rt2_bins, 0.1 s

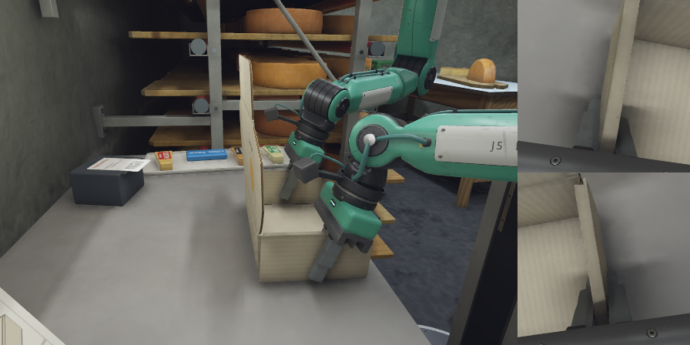R 422 -152 35, 36 -5 -93, -14 -99 0, 9. L 458 95 20, 36 -5 -93, -15 -99 -1, 9. Base. Camera 656 484 337, -25 -90 -36, -97 26 1

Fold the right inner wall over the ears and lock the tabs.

0 128 129 127 128 128 127 255 128 128 128 128 128 128 255 128 128 128
